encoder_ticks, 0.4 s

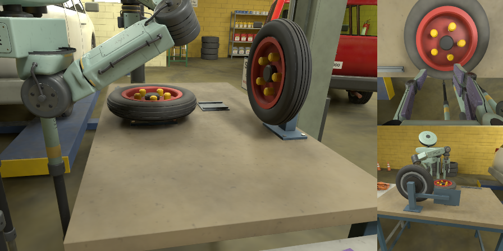R joints -10 117 -60 110 -53 105 113, 320 357 227, 0 0 -100, 33 -94 0, 59. Torso joints 618. Base. Camera 652 -634 357, -11 93 -35, 99 13 3
1933,3380,1365,3295,1443,3247,3334,59,618,0,0,2048

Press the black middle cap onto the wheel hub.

done
